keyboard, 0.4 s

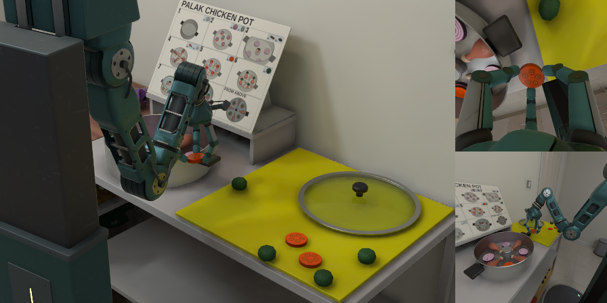R -77 861 1661, 2 100 -7, -4 -7 -100, 45, tips 0 -31 152, 26 15 152, -27 15 152. Base. Camera 978, 0 46 89, 100 -1 0

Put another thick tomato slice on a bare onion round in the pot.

> a68 r1 w63 k1 q9 j1 x15
